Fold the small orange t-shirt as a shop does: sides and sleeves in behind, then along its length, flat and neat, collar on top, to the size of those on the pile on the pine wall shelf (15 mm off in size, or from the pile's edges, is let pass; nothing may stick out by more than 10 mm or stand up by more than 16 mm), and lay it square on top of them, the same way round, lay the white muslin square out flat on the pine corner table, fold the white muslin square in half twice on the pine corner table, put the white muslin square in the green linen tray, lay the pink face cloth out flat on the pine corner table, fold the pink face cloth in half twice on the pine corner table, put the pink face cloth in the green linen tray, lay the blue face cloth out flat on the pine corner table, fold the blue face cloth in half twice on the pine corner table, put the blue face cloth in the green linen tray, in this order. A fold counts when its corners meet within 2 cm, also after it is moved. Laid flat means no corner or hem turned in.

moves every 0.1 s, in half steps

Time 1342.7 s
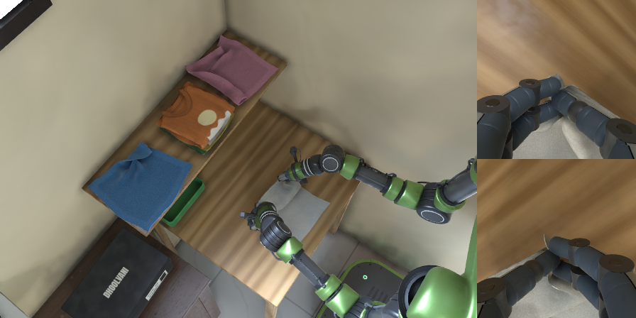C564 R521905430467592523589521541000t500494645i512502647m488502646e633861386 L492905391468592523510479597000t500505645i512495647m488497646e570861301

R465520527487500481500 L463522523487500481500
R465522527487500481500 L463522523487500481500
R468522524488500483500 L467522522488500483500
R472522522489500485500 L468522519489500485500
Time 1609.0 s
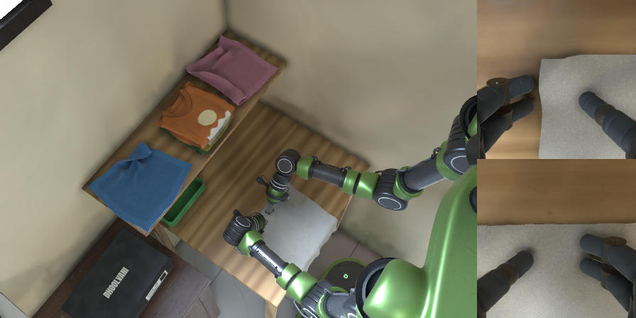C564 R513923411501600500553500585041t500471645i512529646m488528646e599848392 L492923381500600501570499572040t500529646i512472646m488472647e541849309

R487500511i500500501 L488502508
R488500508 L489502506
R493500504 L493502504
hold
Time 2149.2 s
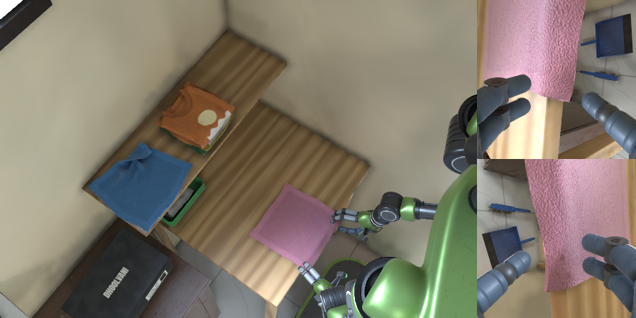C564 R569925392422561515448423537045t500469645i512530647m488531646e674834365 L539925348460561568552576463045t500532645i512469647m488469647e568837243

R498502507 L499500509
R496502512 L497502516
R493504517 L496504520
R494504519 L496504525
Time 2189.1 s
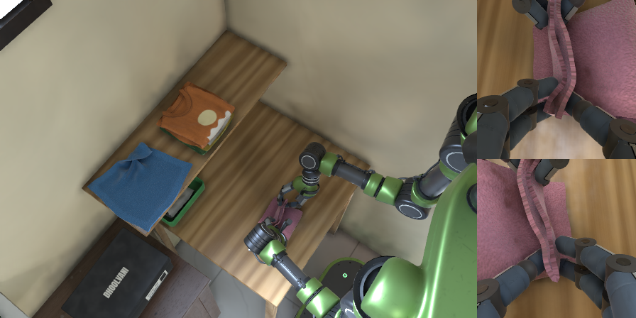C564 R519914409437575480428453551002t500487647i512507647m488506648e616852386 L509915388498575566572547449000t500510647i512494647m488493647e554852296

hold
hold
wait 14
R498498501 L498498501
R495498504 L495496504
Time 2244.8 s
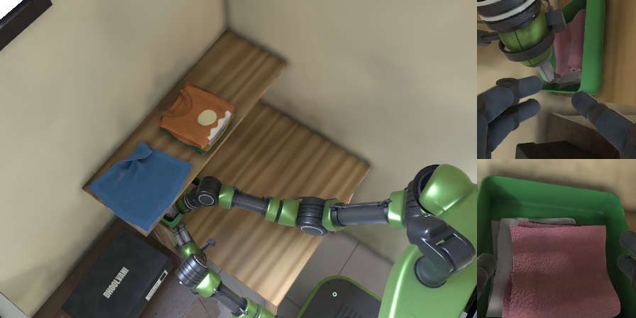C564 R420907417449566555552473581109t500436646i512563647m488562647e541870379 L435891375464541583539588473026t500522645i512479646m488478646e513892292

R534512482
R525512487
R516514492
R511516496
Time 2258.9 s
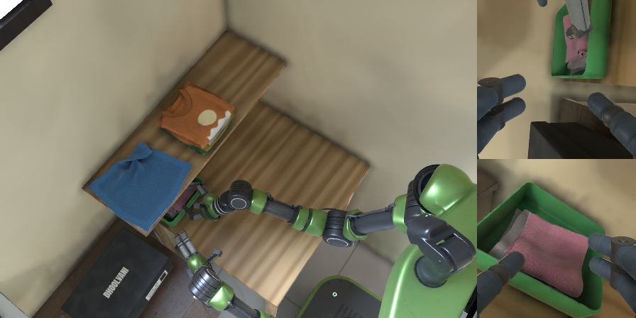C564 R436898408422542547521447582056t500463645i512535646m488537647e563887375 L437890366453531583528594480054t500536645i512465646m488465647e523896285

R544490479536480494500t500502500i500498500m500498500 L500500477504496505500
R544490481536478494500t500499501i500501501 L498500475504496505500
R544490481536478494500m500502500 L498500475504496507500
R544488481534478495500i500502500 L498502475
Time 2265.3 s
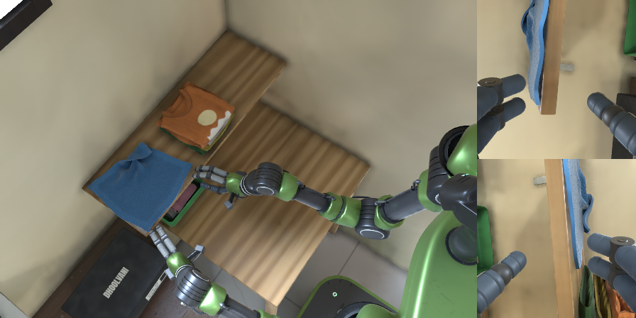C564 R452844403406520527483402512054t500464646i512535647m488536647e582848369 L424844358443519580517598488054t500536645i512465646m488465647e527850281

R435496552 L451496542
R438496548 L453496541
R448502541 L459502535
R463508529 L469508527
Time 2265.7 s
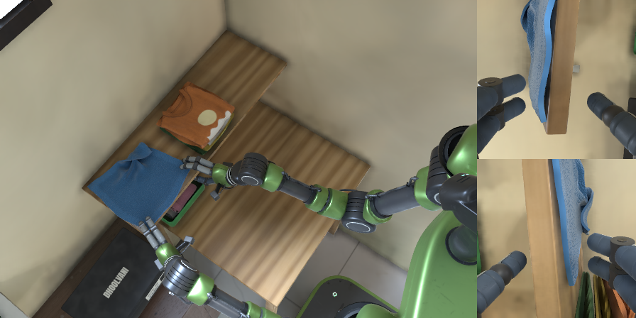C564 R443845410406520527483402512054t500464646i512535647m488536647e572844373 L417845364443519580517598488054t500536645i512465646m488465647e519847285

R480514517 L482514515
R494516508 L494514506
R501516502 L500516500
R502516499 L504516499
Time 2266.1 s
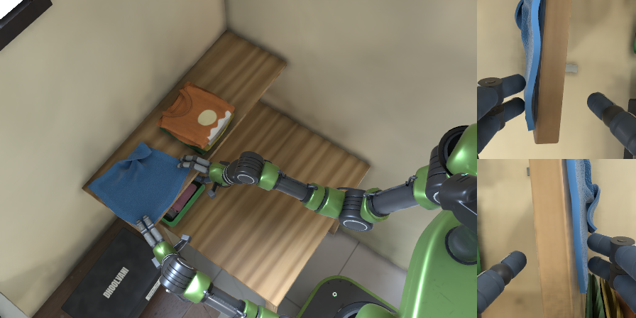C564 R441847411406520527483402512054t500464646i512535647m488536647e570843374 L415847365443519580517598488054t500536645i512465646m488465647e517847286

hold
R502506499
R509502495 L506504498
R518502490 L511502494
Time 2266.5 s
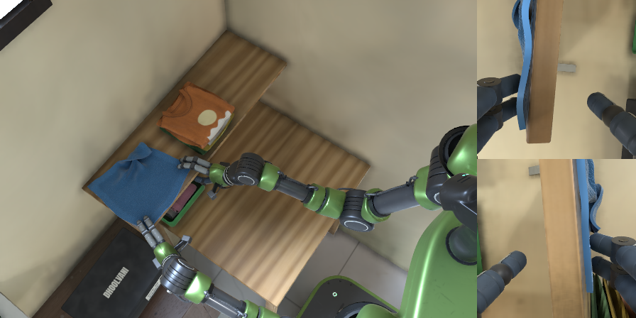C564 R441848411406519527483402512055t500464646i512536647m488537647e571843374 L415848365443519580516598488056t500537645i512464646m488463647e518847286

R523500486 L514500491m500502500
R526500483m500498500 L518500490
R528500482m500497500 L519498487i500502500m500504499
R528498482 L519498487
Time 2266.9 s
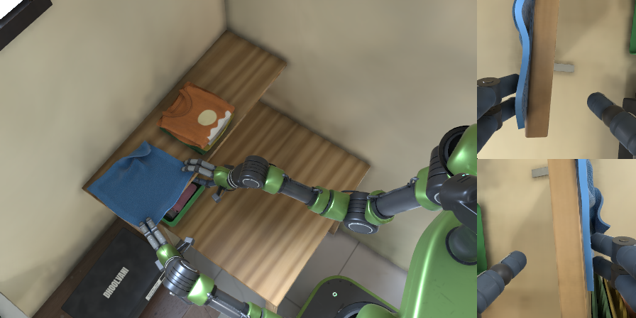C564 R445848409406520527483402512056t500464646i512537647m488537647e574845373 L417849363443519580516598488057t500537645i512463647m488462647e519848285

R528498482i500498500m500496500 L517500488i500503500m500505499
R527498480 L518500490m500505500
R525500481 L518500490
R525500481i500498500m500496500 L518500490i500503500
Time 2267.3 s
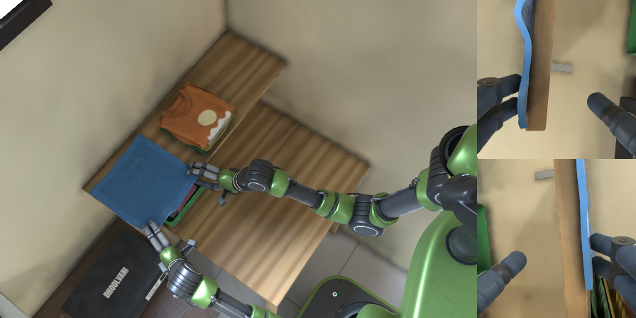C564 R449848406406520527483402512055t500464646i512536647m488537647e577846371 L419849362443519580516598488056t500537645i512463647m488463647e522848283

R526500483m500496499 L518500490i500503500m500506500
R526500483m500495499 L518500490
R519500487 Li500504500m500507499
R513498494i500497500 L509498495
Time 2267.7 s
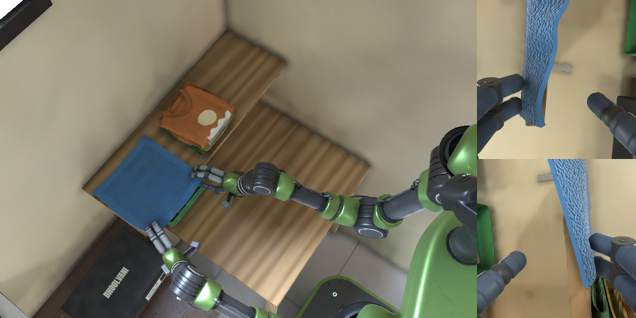C564 R452848403406520527483402512055t500464646i512536647m488537647e581847370 L422848360443519580516598488056t500536645i512464647m488463647e524849282

R508492497m500495499 L505492496
R506484498 L505486496
R506478498m500495499 L504478499m500506499
R503474497i500501500 L506474498i500499499
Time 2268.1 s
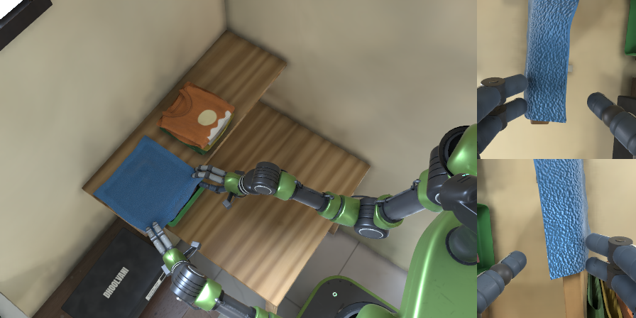C564 R453847403406520527483402512052t500464646i512534647m488532646e581847369 L422847360443519580517598488052t500537645i512467647m488468646e524849282

R503478497m500501501 L504478499i500498500
Rm500503501 Lm500497501
Lm500495501
Rm500502500
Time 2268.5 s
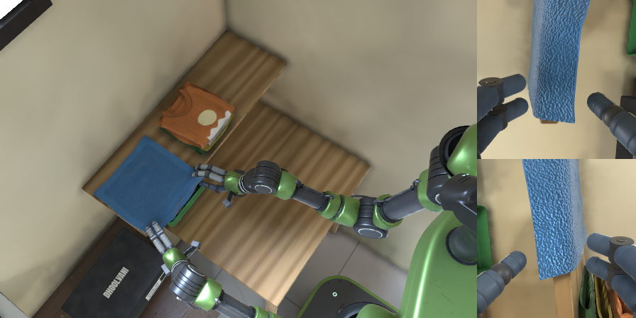C564 R453845403406520527483402512053t500464646i512535647m488534647e580847370 L422845360443519580517598488053t500536645i512465647m488466647e523849282

hold
hold
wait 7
R500494500 L501494502
R496490501 L499490503
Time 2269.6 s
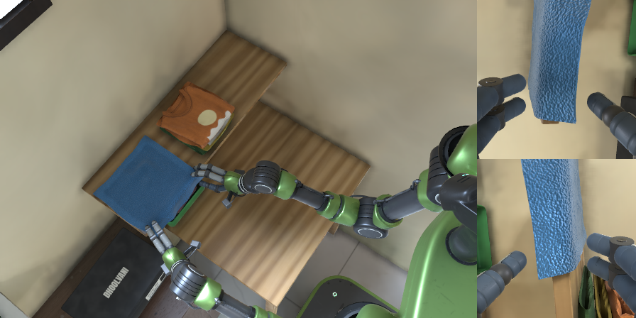C564 R453844403406520527483402512054t500464646i512535647m488535647e580847370 L422845360443519580517598488054t500537645i512465647m488465647e523849283

R494488502 L495486504
R492486501 L495486504
R496482499 L496482501
R499476498 L502478499
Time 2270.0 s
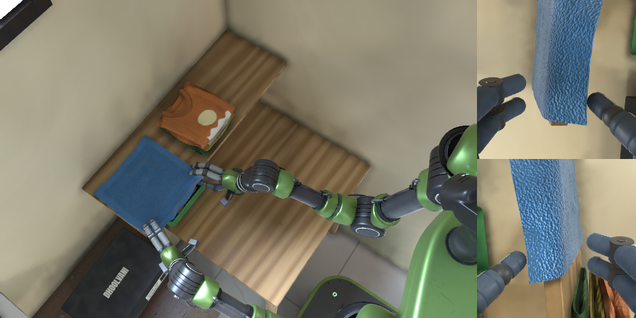C564 R451842403406520527483402512054t500464646i512535647m488535647e578847370 L421842361443519580517598488054t500537645i512465647m488465647e522848283

R505476496 L506474498
R509476495 L509476495
R511478494 L511478494
R509478495 L511480494
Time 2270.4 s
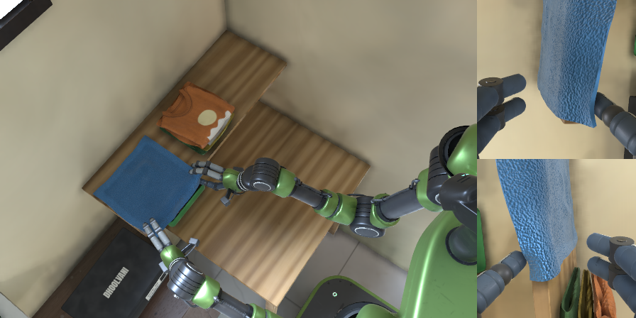C564 R452839402406520527483402512054t500464646i512535647m488535647e578846370 L422839360443519580517598488054t500537645i512465647m488465647e521848284

R509480495 L509478495
R507478496 L507478496
R508476497 L507476496
R508478497 L508478497
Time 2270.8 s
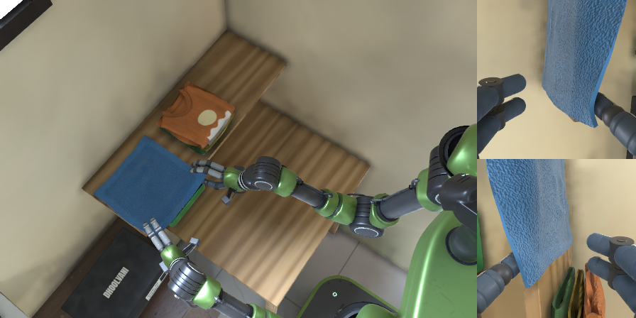C564 R453835402406520527483402512054t500464646i512535647m488535647e577846370 L423836359443519580517598488054t500537645i512465647m488465647e521848284

R506482498 L506482498
hold
hold
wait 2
R504502499t500505500i500495500m500495500 L502500499t500495500i500505500m500505500
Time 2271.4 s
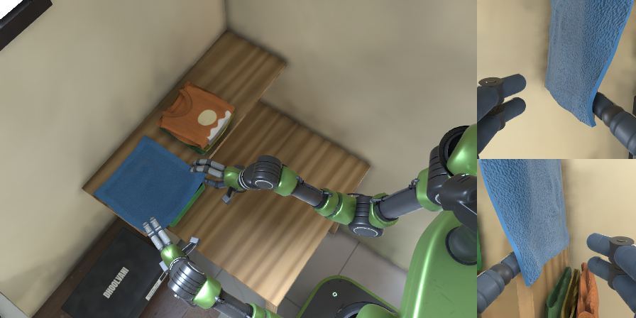C564 R453834402406520527483402512054t500464646i512535647m488535647e577846370 L423834359443519580517598488054t500537645i512465647m488465647e520848284

R504504499 L504504499
R504506499t500506500i500495500m500495500 L504506499t500495500i500505500m500505500
R504506499t500506500i500494500m500495500 L504506499t500495500i500506500m500505500
R504506499t500506500i500494500m500495500 L504506499t500495500i500506500m500505500
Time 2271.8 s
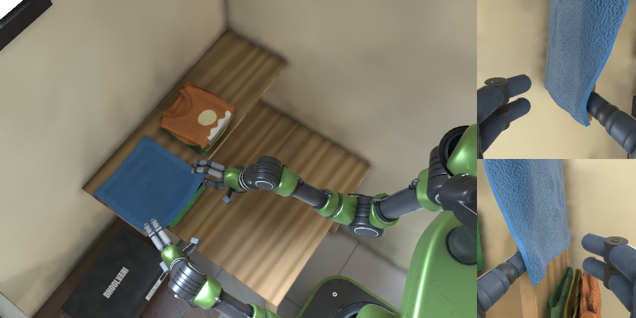C564 R453835402406520527483402512044t500469646i512530647m488531647e577846370 L423835359443519580517598488045t500532645i512469647m488469647e521848284

R504506499t500506500i500494500m500495500 L504506499t500495500i500506500m500505500
R504506499t500506500i500494500m500495500 L504506499t500495500i500506500m500505500
R504506499t500506500i500494500m500495500 L504506499t500495500i500506500m500505500
R504508499t500506500i500494500m500495500 L504506499t500495500i500506500m500505500
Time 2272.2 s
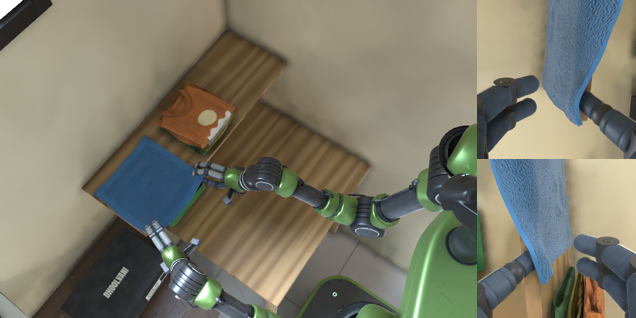C564 R453836401406520527483402512029t500477646i512523647m488524647e578846370 L423836359443519580517598488032t500525645i512477647m488476647e521848283

R504508499t500506500i500494500m500495500 L504506499t500495500i500506500m500505500
R504508499t500506500i500494500m500495500 L504508499t500495500i500506500m500505500
R506506498t500506500i500494500m500495500 L506508498t500495500i500506500m500505500
R506506498t500506500i500494500m500495500 L506508498t500495500i500506500m500505500
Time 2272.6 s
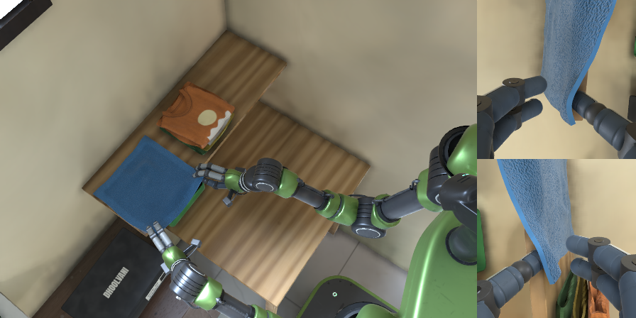C564 R453837401406520527483402512016t500484646i512516647m488519647e579847370 L423838359443519580517598488020t500520645i512484647m488481647e522848283

R506506498t500506500i500494500m500495500 L506506498t500495500i500506500m500505500
R504506499t500506500i500494500m500495500 L504506499t500495500i500506500m500505500
R504506499t500506500i500494500m500495500 L504506499t500495500i500506500m500505500
R504506499t500506500i500494500m500495500 L504506499t500495500i500506500m500506500
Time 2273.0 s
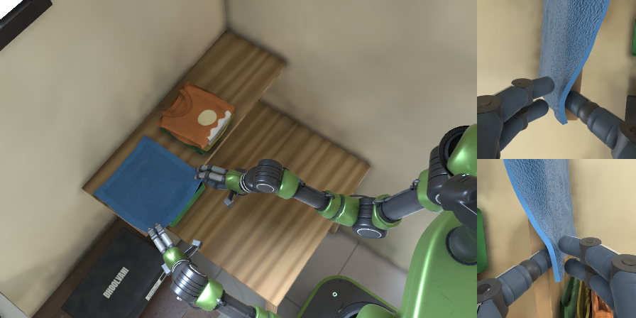C564 R454838401406520527483402512005t500490646i512510647m488514647e580847369 L424839359443519580517598488010t500515645i512490647m488486647e523849283

R504508499t500506499i500494499m500495500 L504506499t500495500i500506500m500506500
R504508499t500507499i500493499m500495500 L504506499t500495500i500506500m500506500
R504506499i500492499m500495500 L504506499t500495500i500506499m500506499
R504506499t500503499i500497499m500494500 L504504499t500495500m500506500
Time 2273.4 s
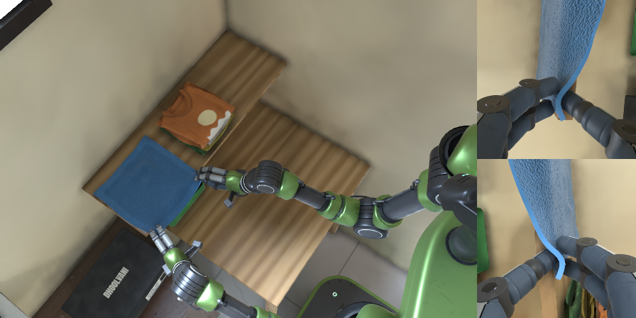C564 R454840401406520527483402512000t500493647i512508649m488509647e580847369 L424840358443519580517598488000t500510646i512495648m488493647e523849282

Rm500493499 L504504499t500493500m500506500
Rm500493499 Lt500498499m500506499
Rt500505498i500494498m500497499 Lt500494498i500507498m500505498
Rt500509496i500491497m500494497 Lt500489495i500511496m500509496
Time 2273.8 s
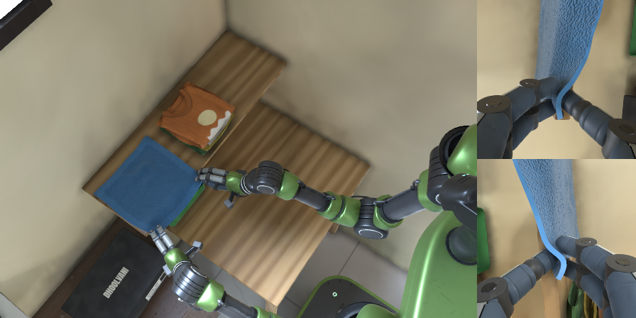C564 R454841401406520527483402512000t500493647i512508648m488507648e581847369 L424841358443519580517598488000t500510647i512495648m488494648e524849282

Rt500513494i500489496m500491496 Lt500484493i500513494m500511494
Rt500516492i500487494m500489494 Li500513494
Rt500515493m500490495 Lm500511495
Rm500490495
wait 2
R512498492 L513496494
R525498485 L523494486
R535500478 L533494478
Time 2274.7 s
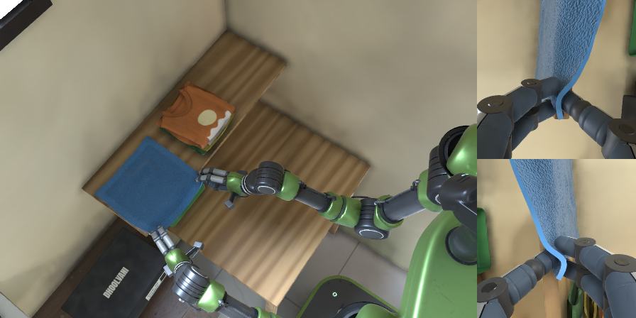C564 R455841400406520527483402512000t500494647i512507648m488507647e582848369 L425841358443519580517598488000t500509647i512496648m488494648e525849282

R540500474 L538494474
R543504471 L541498471
R547506469 L544504468
R550510466 L548508467
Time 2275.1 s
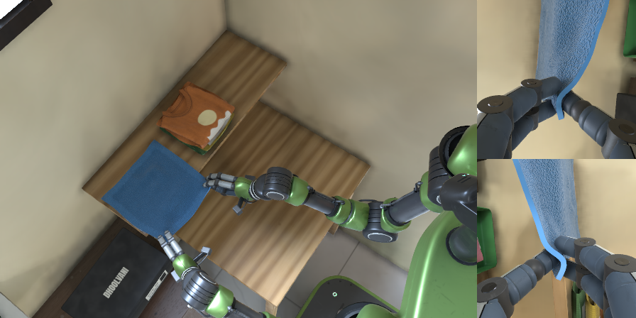C564 R461841396406520527483402512000t500494647i512507648m488507647e588849367 L431841353443519580517598488000t500509647i512496648m488494648e530850279

R551512464 L552512466
R553514463 L554516465
R553516463 L554518465
R552522466 L552520466500500500500
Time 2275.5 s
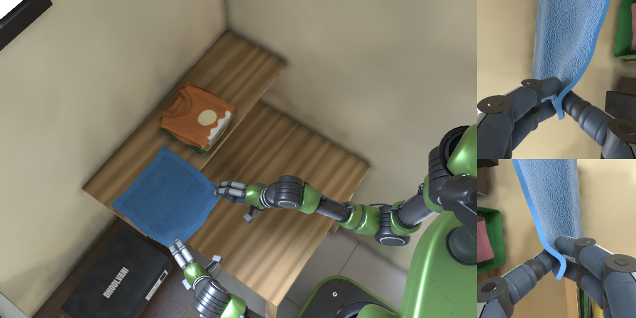C564 R469843390406520527483402512000t500494647i512507648m488507647e596851364 L439843348443519580517598488000t500509647i512496648m488494648e539851274

R550524466 L550522466
R546526467497500499500 L548526467499500498500
R546528467 L546528467
R545530470 L545530470499500498500
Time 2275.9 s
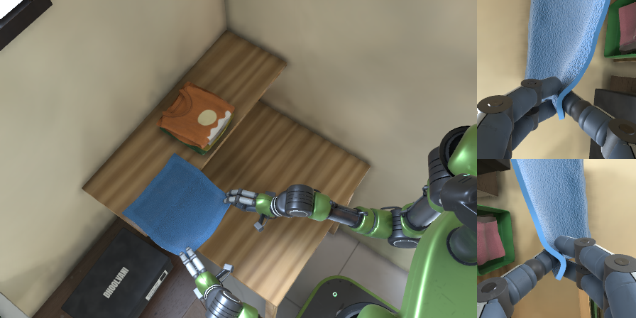C564 R476848385406520527483402513000t500494647i512507648m488507647e605852363 L446847343443520580517598488000t500509647i512496648m488494648e549851271

R545530472499500498500 L545530472499500498500
R544528474 L544528474
R545526476499500498500 L545526476497500499500
R544524479 L544524481
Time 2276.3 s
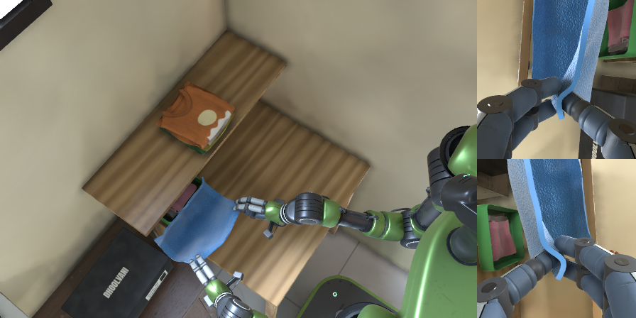C564 R483852381406521527482403513000t500494647i512507648m488507647e614851362 L453852339443521580518598487000t500509647i512496648m488494648e557850267

R543524483499500498500 L543524483
R543524483 L543524483499500498500
R541522484497500499500 L541522484
R530516488 L532516487499500498500
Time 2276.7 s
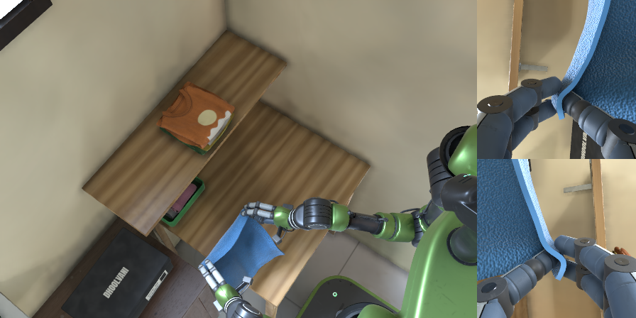C564 R489856378406522527481403514000t500494647i512507648m488507647e621851362 L459856336443522579519597487000t500509647i512496648m488494648e565849264

hold
hold
R504500499
hold
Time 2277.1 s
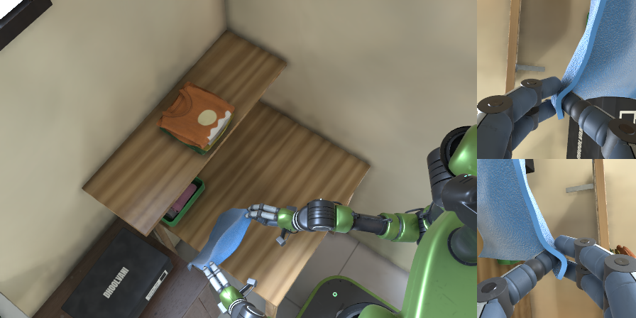C564 R491857378406522527481403514000t500494647i512507648m488507647e623850362 L461857335443522579519597486000t500509647i512496648m488494648e567848263

hold
hold
hold
hold
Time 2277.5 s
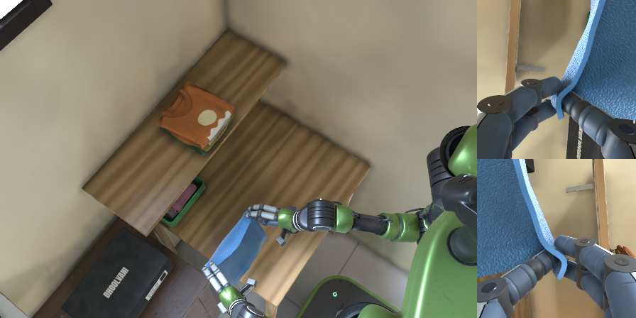C564 R492857378406523527481403514000t500494647i512507648m488507647e624850362 L461857335443522579519597486000t500509647i512496648m488494648e567848263

hold
hold
hold
hold
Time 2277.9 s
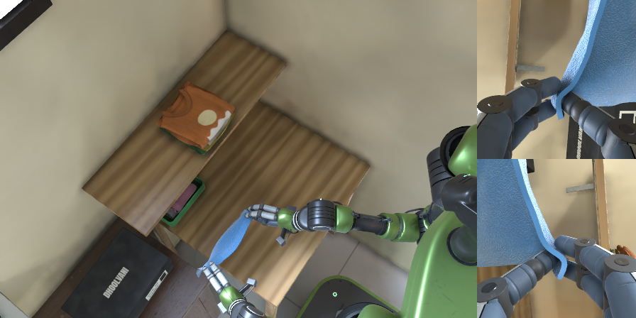C564 R491857378406523527481403514000t500494647i512507648m488507647e624850362 L461857335443522579519597486000t500509647i512496648m488494648e567848263

hold
hold
hold
hold
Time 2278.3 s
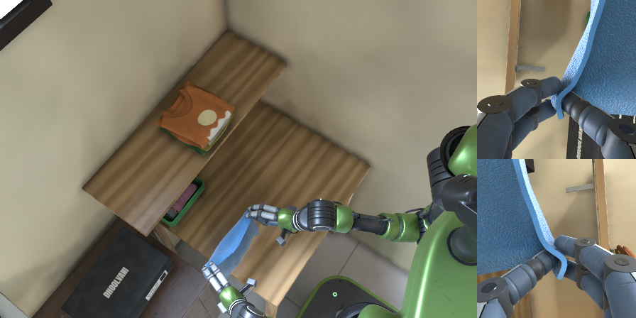C564 R492857378406523527481403514000t500494647i512507648m488507647e624850362 L461857335443522579519597486000t500509647i512496648m488494648e567848263

hold
hold
hold
hold
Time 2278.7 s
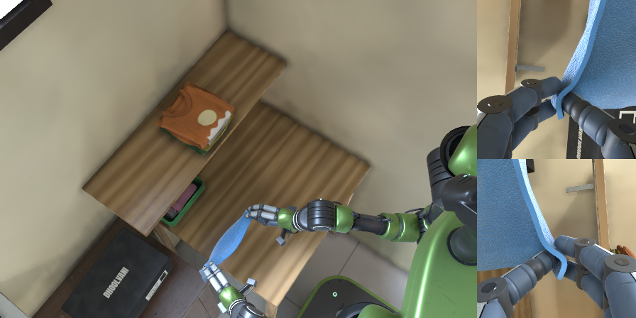C564 R491857378406523527481403514000t500494647i512507648m488507647e624850362 L461857335443522579519597486000t500509647i512496648m488494648e567848263

hold
hold
hold
hold
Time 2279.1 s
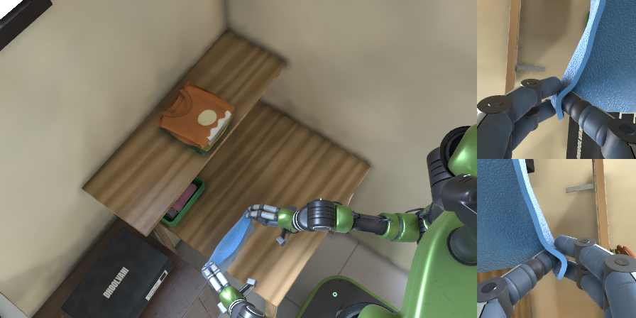C564 R492857378406523527481403514000t500494647i512507648m488507647e624850362 L461857335443522579519597486000t500509647i512496648m488494648e567848263

hold
hold
hold
hold
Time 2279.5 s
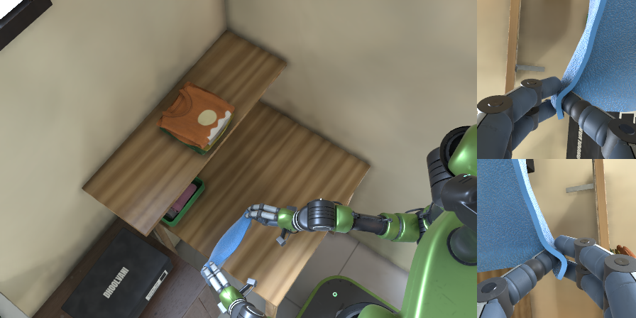C564 R492857378406523527481403514000t500494647i512507648m488507647e624850362 L461857335443522579519597486000t500509647i512496648m488494648e567848263

hold
hold
hold
hold
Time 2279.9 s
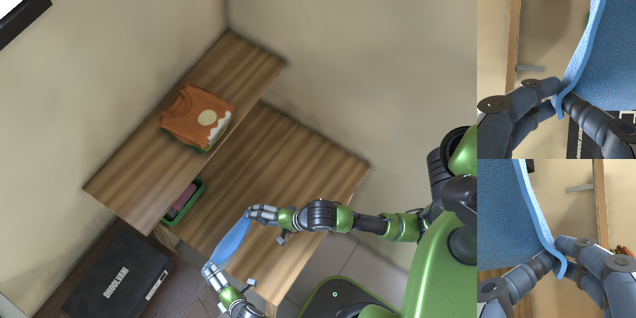C564 R492857378406523527481403514000t500494647i512507648m488507647e624850362 L461857335443522579519597486000t500509647i512496648m488494648e567848263

hold
hold
hold
hold
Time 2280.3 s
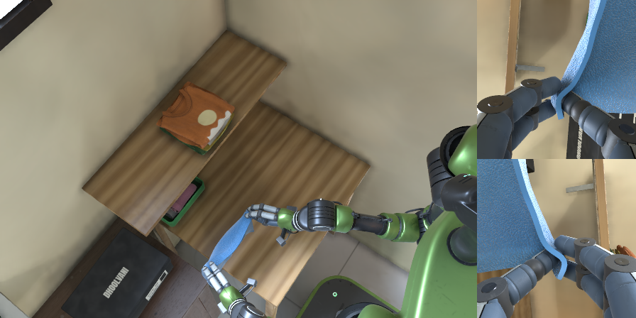C564 R492857378406523527481403514000t500494647i512507648m488507647e624850362 L461857335443522579519597486000t500509647i512496648m488494648e567848263

hold
hold
hold
hold
